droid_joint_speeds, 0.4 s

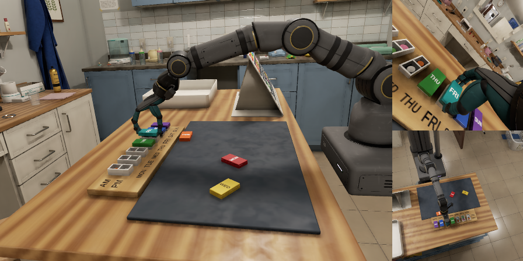R joints -7 53 -2 53 -6 37 12, 702 59 52, 0 0 -100, 100 -5 0, 52, tips 14 8 105, 20 73 105, 5 73 105. Torso joints 503. Base. Camera 417 822 332, 17 -92 -34, -99 -16 -6

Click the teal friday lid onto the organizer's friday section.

[0.00, 0.01, 0.00, -0.01, 0.00, 0.00, 0.00, 0.54, -0.002, 0.002, -0.002, 0.000, 0.000, 0.000, 0.000, 0.000, 0.000, 0.000, 0.000, 0.000, 0.000]
